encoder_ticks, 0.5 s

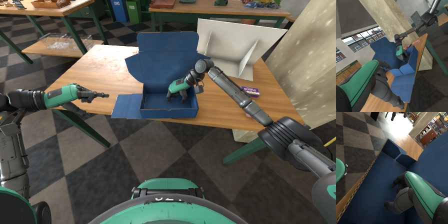R joints 55 26 -47 84 72 -77 -43, 529 -44 818, 0 -4 -100, 14 99 -4, 28, tips 15 17 124, 15 76 125, 6 43 74, -10 40 66, -22 39 60. L joints 5 24 31 115 -88 91 125, 417 279 922, 26 -46 -85, -42 74 -53, 72, tips 15 12 123, 15 -105 123, 6 -44 74, -10 -40 66, -21 -39 60. Torso joints 223. Base. Head 0 46. Camera 140 0 1263, 58 0 -81, 0 -100 0
2676,2338,1510,3005,2867,1176,1555,28,15,17,124,15,76,125,6,43,74,-10,40,66,-22,39,60,2108,2320,2402,3361,1048,3087,3465,72,15,12,123,15,-105,123,6,-44,74,-10,-40,66,-21,-39,60,223,0,0,2048,2047,2570

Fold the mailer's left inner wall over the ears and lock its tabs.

2678,2331,1497,2988,2854,1174,1554,34,15,17,124,14,89,126,6,44,74,-10,41,66,-22,39,59,2110,2322,2396,3321,1046,3084,3428,53,15,0,124,15,-87,125,6,-43,74,-10,-40,66,-21,-39,60,222,0,0,2048,2047,2570
